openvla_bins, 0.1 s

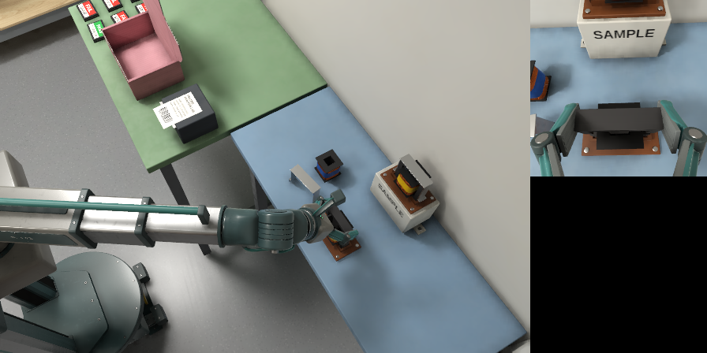R 175 96 1037, 68 -2 73, 49 76 -43, 79. Camera 1060, -4 -47 -88

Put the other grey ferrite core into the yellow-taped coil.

128 130 132 128 128 128 185
